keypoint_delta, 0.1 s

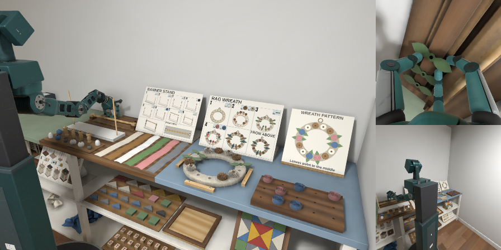R -534 642 1736, 16 94 30, -45 34 -82, 44, tips 0 -47 153, 25 14 156, -13 8 153. Base. Camera 1535, 0 38 93, 100 0 0

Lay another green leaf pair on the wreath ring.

R501478500492505487506495512t500500500i494497499m505497497 B500500500
